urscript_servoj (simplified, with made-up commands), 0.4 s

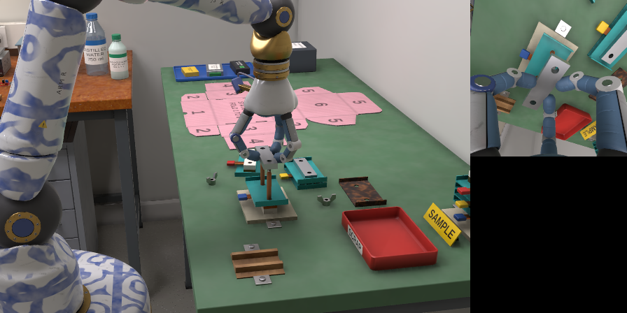R joints -11 13 11 98 -3 70 23, 457 144 942, 0 0 -100, 100 -1 0, 26, tips 0 -26 133, 15 10 132, -15 10 132. Torso joints 392. Base. Camera 253 -830 1362, 13 91 -38, 99 -15 -2
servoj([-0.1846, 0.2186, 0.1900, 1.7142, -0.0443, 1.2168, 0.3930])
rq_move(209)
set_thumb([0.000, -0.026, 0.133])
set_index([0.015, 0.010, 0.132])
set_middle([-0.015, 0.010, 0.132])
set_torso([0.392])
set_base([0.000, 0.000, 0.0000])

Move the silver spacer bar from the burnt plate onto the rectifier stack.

servoj([-0.1872, 0.2519, 0.1872, 1.7875, -0.0525, 1.1103, 0.3998])
rq_move(235)
set_thumb([0.000, -0.021, 0.131])
set_index([0.014, 0.006, 0.131])
set_middle([-0.015, 0.006, 0.131])
